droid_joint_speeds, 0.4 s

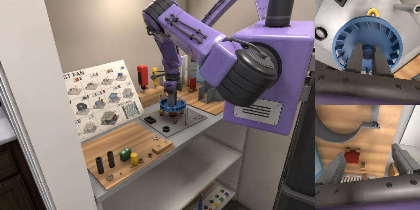R joints 161 25 -9 117 -17 -50 19, 432 -362 172, 0 0 -100, 0 100 0, 94. L joints 119 -13 47 85 -31 -60 -83, 439 -87 84, 1 0 -100, 18 -98 0, 23. Torso joints 803. Base. Camera -16 702 522, 51 -74 -44, -84 -55 -5

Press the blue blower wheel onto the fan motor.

[0.01, 0.00, 0.00, 0.01, 0.00, 0.00, 0.00, 0.00, -0.04, -0.02, -0.03, -0.01, -0.03, 0.04, 0.00, 1.00, 0.000, 0.000, 0.000, 0.000]
